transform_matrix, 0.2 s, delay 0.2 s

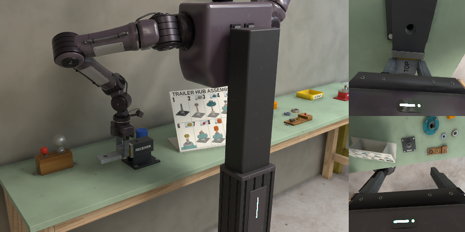R 356 -499 539, 0 0 -100, 0 -100 0, 110. L 305 283 68, 0 3 -100, -100 -7 0, 40. Base. Camera -933 838 658, 80 -52 -31, -55 -84 0
right matrix: 1.000 0.000 -0.003 0.356 0.000 -1.000 0.000 -0.499 -0.003 0.000 -1.000 0.539; gripper: 0.110
left matrix: 0.069 -0.998 -0.001 0.305 -0.997 -0.069 0.028 0.283 -0.028 -0.001 -1.000 0.068; gripper: 0.040
base: 0.000 0.000 0.000

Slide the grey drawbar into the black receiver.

right matrix: 1.000 0.000 -0.001 0.355 0.000 -1.000 0.001 -0.500 -0.001 -0.001 -1.000 0.539
left matrix: 0.069 -0.998 -0.002 0.305 -0.997 -0.069 0.028 0.282 -0.028 0.000 -1.000 0.069; gripper: 0.060
